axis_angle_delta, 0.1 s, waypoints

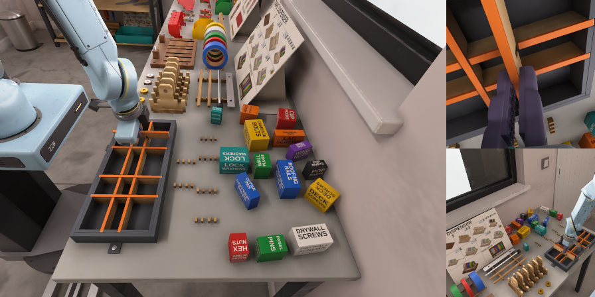R 428 -26 62, 1 24 -97, 0 97 24, 5. Base. Camera 630 -509 510, 5 69 -73, 100 -2 6

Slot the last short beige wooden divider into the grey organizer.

position: 0.1 0.3 -0.2; rotation: -1.00 0.05 -0.01 6.1; gripper: 0.0
